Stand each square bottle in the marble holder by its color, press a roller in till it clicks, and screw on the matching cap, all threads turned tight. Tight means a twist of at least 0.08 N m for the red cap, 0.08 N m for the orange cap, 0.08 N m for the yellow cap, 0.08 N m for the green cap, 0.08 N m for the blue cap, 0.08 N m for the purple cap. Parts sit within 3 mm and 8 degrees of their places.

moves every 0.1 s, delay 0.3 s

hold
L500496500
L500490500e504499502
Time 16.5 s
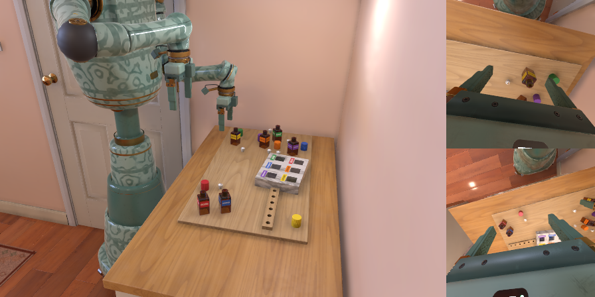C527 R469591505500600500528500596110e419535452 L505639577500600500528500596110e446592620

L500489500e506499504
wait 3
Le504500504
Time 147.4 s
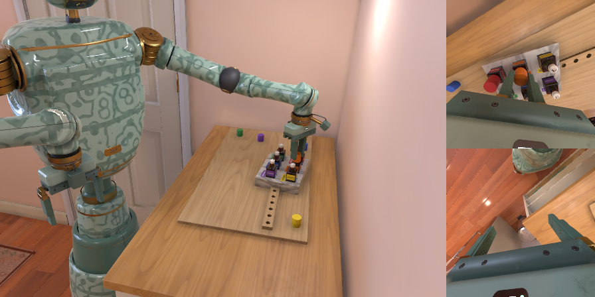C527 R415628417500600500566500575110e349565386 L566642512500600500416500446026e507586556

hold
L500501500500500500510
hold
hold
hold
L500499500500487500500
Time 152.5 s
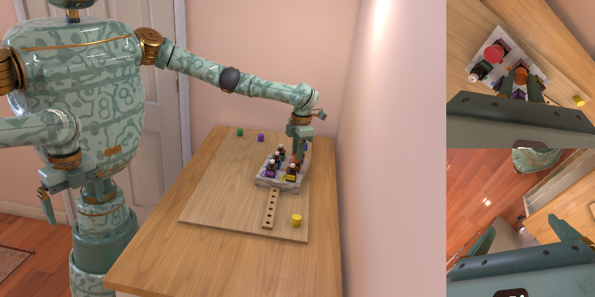C527 R415628417500600500566500575110e349565386 L566642512500600500508500400026e508586556

L500501500500548500500
L500500500500524500500
hold
L500500501
L500500501500501500500
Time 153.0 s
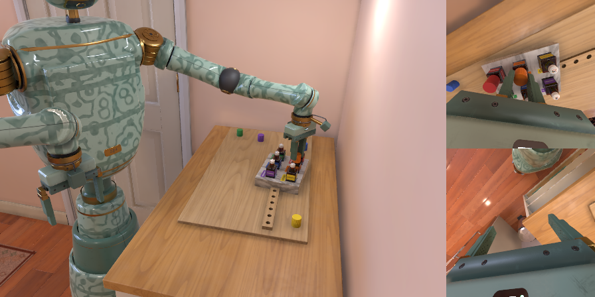C527 R415628417500600500566500575110e349565386 L566642512500600500419500442026e507587555

hold
hold
L500500501500507500500
L500500501500511500500
L500500501500509500500
hold
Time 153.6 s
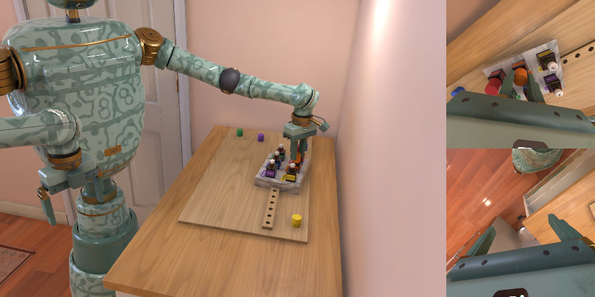C527 R415628416500600500566500575110e349565386 L566642512500600500415500447026e507587555

hold
L500500501500500500510
hold
hold
hold
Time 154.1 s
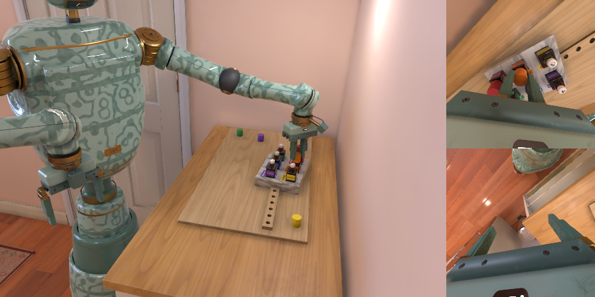C527 R415628416500600500566500575110e349565386 L566642512500600500410500456026e507587555

L499497499
L499489499
L499479502500498499500
L496474515500485499500e504489523
L492476530500471500503
